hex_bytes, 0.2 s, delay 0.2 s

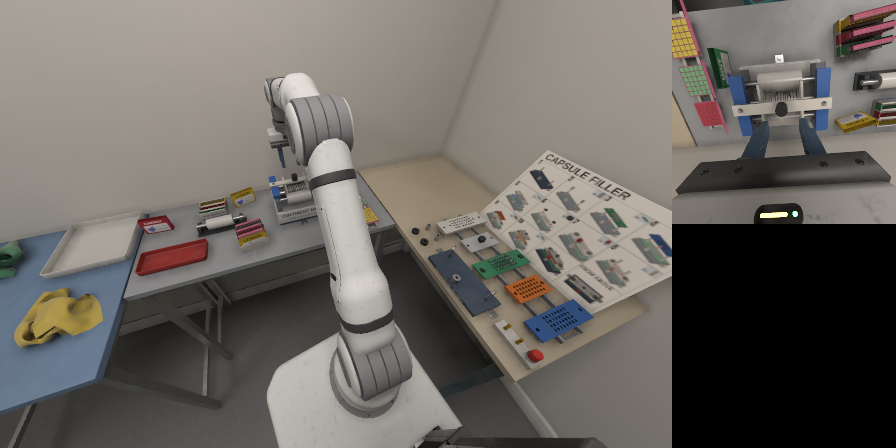R -160 425 704, 0 100 1, -94 0 -33, 42. Camera 634, 0 72 69, 100 0 0

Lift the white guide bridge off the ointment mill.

8467E48718008008009D5
